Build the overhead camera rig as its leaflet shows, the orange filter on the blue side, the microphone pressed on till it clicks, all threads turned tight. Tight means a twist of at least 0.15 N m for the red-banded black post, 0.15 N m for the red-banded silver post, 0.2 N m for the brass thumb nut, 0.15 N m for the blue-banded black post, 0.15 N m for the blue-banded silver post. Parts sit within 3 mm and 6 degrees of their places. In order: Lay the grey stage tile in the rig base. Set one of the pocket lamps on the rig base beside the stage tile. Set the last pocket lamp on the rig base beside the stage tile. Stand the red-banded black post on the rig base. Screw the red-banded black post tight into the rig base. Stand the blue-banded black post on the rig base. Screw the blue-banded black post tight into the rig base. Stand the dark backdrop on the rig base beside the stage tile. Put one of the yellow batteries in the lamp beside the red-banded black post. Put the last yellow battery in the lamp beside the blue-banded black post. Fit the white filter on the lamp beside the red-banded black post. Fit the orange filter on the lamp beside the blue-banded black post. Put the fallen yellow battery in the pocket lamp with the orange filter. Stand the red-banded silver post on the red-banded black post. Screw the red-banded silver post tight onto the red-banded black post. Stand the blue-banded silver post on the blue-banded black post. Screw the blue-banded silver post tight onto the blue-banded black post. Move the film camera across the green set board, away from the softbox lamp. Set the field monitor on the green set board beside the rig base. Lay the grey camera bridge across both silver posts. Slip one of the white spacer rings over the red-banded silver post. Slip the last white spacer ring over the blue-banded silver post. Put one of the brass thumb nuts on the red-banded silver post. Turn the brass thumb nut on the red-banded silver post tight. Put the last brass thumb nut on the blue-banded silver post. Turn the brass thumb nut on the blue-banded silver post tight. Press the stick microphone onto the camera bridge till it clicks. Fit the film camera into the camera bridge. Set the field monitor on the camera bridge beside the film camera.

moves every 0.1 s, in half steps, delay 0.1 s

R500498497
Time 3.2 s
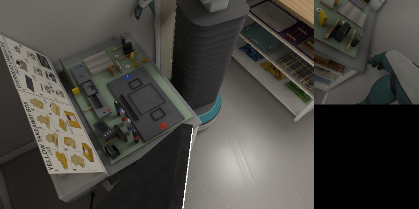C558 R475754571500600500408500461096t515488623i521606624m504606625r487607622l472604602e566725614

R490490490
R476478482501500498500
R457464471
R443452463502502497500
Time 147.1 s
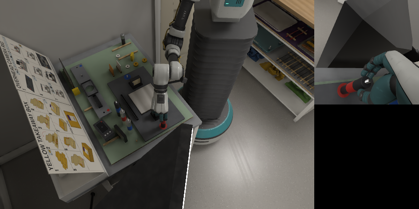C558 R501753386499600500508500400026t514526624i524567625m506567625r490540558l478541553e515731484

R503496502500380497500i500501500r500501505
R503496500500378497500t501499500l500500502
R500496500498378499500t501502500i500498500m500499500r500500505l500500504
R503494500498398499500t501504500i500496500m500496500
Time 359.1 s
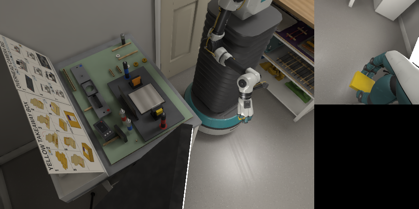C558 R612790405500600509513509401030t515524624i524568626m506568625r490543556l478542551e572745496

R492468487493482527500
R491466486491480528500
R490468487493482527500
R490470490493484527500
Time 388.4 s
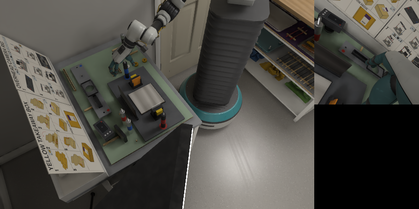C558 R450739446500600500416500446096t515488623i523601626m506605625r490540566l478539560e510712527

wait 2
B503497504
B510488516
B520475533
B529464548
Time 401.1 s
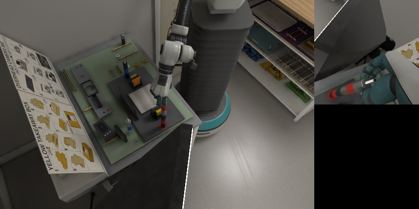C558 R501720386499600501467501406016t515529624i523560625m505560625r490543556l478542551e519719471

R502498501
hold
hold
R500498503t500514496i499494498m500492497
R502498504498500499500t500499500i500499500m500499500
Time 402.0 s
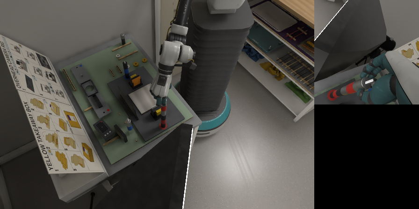C558 R501721386500600500467500406020t515527625i524562626m505562625r490543556l478542551e518719472

R502496501500514500500i500498500
R502496501500534500500m500498500
R503496502500558500500t500502499i499498499m500498499
R503496502500578500500i499498499
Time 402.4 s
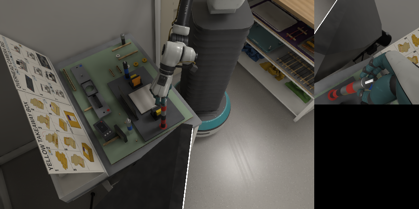C558 R501721386500600500453500412020t515527625i524562626m505561626r490543556l478542551e521719471

R503496502500588500500t500502500
R503496502500590503500t501505499i500497499m501498499r500497510l501497508
R503496502500588503500t502509498i500495499m501496499r500497508l501498507
R503496502502574501500i500496499r500500502l500500502
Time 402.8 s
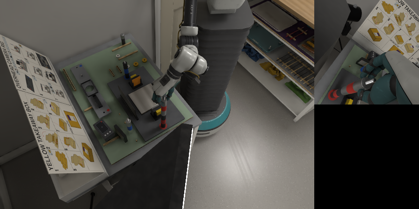C558 R501721386500600500412500453019t514527624i524562625m505561625r491541561l479539556e533716465

R502496501500520500500t500502500i499499500m500499500r500500498l500500497
R502496501500458500500t500498501i499502500m499501500r500503496l500501495
R500496503500410500500t500496500i499504500m499503500r500502497
R502496504500390500500t500496500i500504500m499504500r500502497l500502498
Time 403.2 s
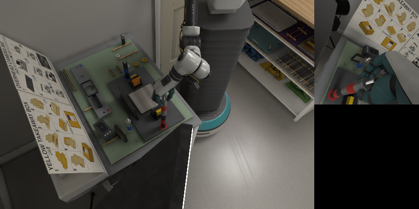C558 R501721386500600500411500455021t514526625i523563626m505563626r490543559l478540553e535714463

R500496503497384500500i500504500m500504500r500500499l500501500
R502496501497384500500t501500500m501503500r500498503l500500502
R502496501500384500500t501502500m501502500r499499503l500500503
R503494502500386500500r499500503l500498505
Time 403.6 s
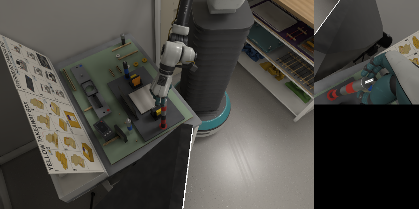C558 R501721386499600500470500405029t514524624i523567626m505567625r491542560l478541553e520720472

R503494502500386497500r500499505l500499503
R505496504500382497500r500498504
R503494502500380497500r500498503l501500502
R502494501500380497500t500503500i501497500m501497500r500499502l501499503
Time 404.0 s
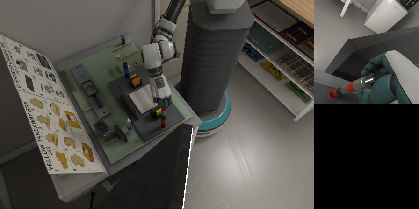C558 R501721386499600501547501412027t515525624i523568626m506568626r490541565l478540557e500713475

R502494501500400497500t500505500i500495500m501495500r500500501
R504494501497432498500t500503500i500498500m500498500
R503496502498474499500t501505499i500497499m500498499l500500499
R502496504500512500500t501510497i500495498m500496498r500500497l500500498
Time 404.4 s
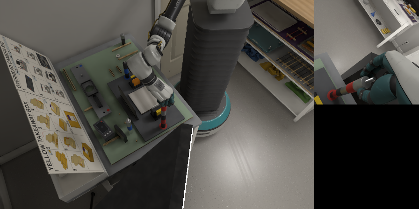C558 R501721386500600500589500454021t515528625i524565626m506564625r490540566l479539560e498702466

R502496504500556500500t501513496i499494498m500494498l501500497
R502496504500594500500r500500497
R503496502500614500500r500500497l501501497
R503496502500620500500r500500497
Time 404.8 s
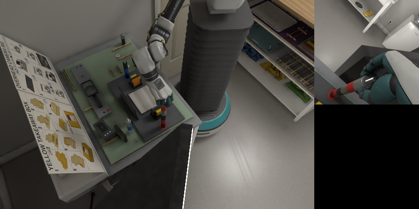C558 R501721386500600500561500421018t515530624i524564625m507563625r490540563l479539557e496707472

R504496501500620500500i499494498r500500497l500500498
R503496500500616500500r500500497l500500498
R503496500502612501500
R503496500502612501500t503512497i499495499r500501498l500501498
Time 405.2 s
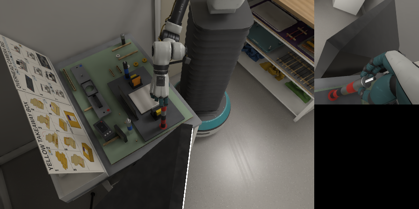C558 R501721386501600500485500401018t514530624i524563625m507562625r490540559l479540554e509718475

R503496500502616501500
R502496501502620501500
R502496501503614502500r500501499l500501499
R503496500503600502500
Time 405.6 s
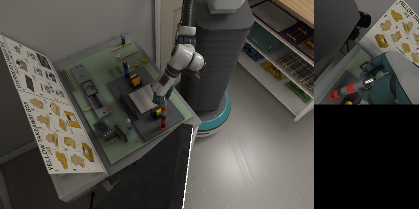C558 R501721386501600499418500442018t515529624i523563625m506562625r490541558l478541552e530718468

R503494500502558501500t501507498i500497499m500498499
R502494501502496501500t500501500i500499500m500499500r500499501l500499501
R502496501502438501500t501498500i500502500m500502500
R502496501500400500500t501497500i500504500m500504500
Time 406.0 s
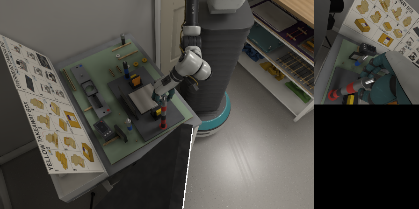C558 R501721386500600500407500464020t514528624i524563625m506563625r490541558l478541552e536713462

R503496502500384500500
R502496504500380500500
R503496502500384500500
R503496502500386500500i500501500m500501500r500500502l501499502
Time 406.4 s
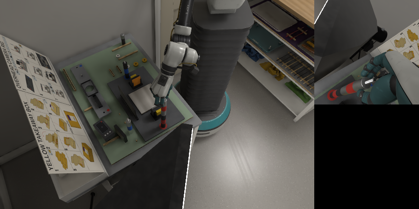C558 R501721386500600500459500409026t515526624i524567625m506566625r490540558l478540552e523719471

R503496502500388500500m500502500l501499504
R503498502501382498500r500501504l500499503
R503498502501380498500r500500504l500500502
R502496501500378497500r500500504l500500502
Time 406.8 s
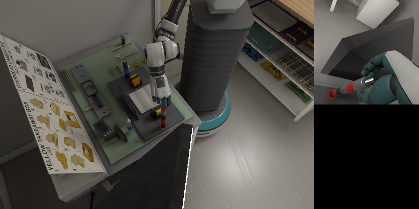C558 R501721386499600501536501407027t515526624i524568625m507568625r491541562l478539556e502715475

R502494501500384497500t500504500i500496500m500496500r500500504l501500504
R503492502500412497500
R505494504500444497500t500504500i500496500m500496500
R502496504500474497500t500501500i499500500m499500500
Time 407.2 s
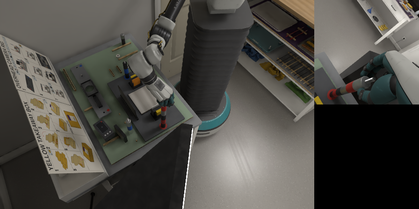C558 R501721386500600500587500451022t515528624i524565625m506565625r491541566l479539560e497703466

Rt501506498i499498499m500499499r499500498l500500498
R502496504500498500500t501508498m500498499r499500497
R503496502t500504499i500499500m500499500l500500497
Rt500504499i500497499r500500497
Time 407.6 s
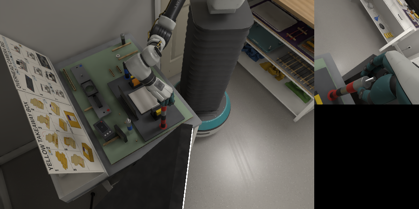C558 R501721386500600500591499458020t515530624i523565625m506564625r490540564l479539558e498701464

R503496502500510500500t500506498m500498499r500500497l501501497
R503496502500526500500r500500497
R502496501502556501500t500508498i500497499m500497499r500500497l501501498
R502496501502590501500r500501497l500500498
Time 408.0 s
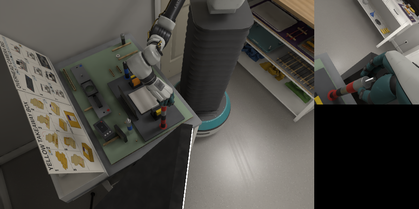C558 R501721386500600500585500448019t515530623i524564625m506564624r490540561l479540555e497703466

R503496502499614502500t502508499i499496500l500500498
R503496502499620502500m500497499r500501498l500500498
R504496501500618500500t502509498i499495499m500496499r500501498l500501498
R503498500500614500500t502511497i499494498
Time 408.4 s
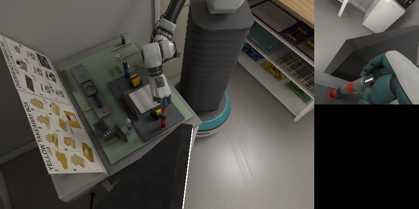C558 R501721386500600500526500403019t514530624i524564625m506563624r490541558l479540552e500713475

R503498500500614500500r500501499l500501499
R502498501502614501500t503513496i499494498m500495498r500501499
R502498501502616501500t503513497
R503498500502618501500
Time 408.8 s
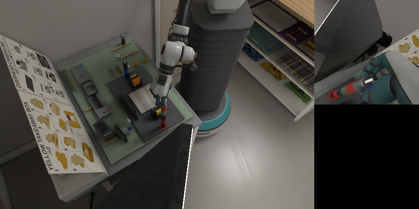C558 R501721386501600500450500413018t515530624i524563625m506563624r490542556l478542551e520720472

R503496500502616501500
R503496500503602502500
R502496501503566502500t502508498i499497499m500497499
R502496501502502501500t501501500i500499500m500499500
